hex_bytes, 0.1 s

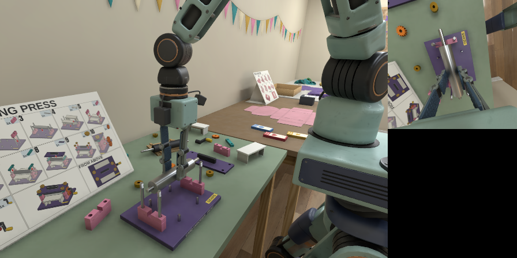R -43 279 500, 0 100 -1, 83 0 -56, 31. Base. Camera 1203, 1 33 95, 100 -3 0

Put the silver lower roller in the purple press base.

802805860800800800FC4800800800
